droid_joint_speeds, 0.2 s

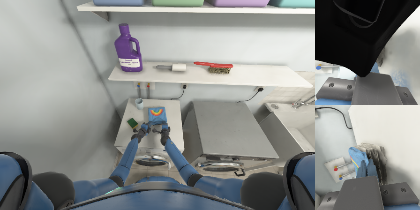R joints -27 2 72 -65 -27 165, 587 -58 72, 90 0 -43, -43 0 -90, 7. L joints -10 0 72 70 -17 -154, 584 62 71, 82 -42 -39, -43 0 -90, 9. Torso joints 841. Base. Camera 107 0 912, 63 0 -77, 0 -100 0

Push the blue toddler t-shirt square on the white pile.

[-0.01, -0.03, 0.06, 0.05, -0.03, -0.05, 0.97, 0.00, -0.03, 0.07, -0.13, -0.01, 0.13, 0.91, 0.000, 0.000, 0.000, 0.00]
